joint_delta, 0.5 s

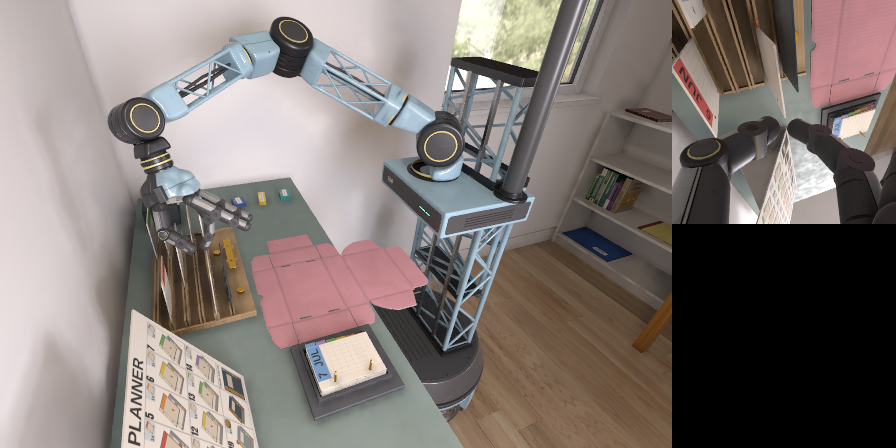R joints 31 61 67 80 -35 77 -135, 774 138 220, -24 28 -93, -95 15 28, 7, tips 0 -16 176, 30 122 159, 0 14 178, -30 123 158. Torso joints 505. Base. Camera 728 865 717, -31 -78 -55, -94 35 3

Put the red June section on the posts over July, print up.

R460519479415372529377499t500501500i500503497m500500500r500501499
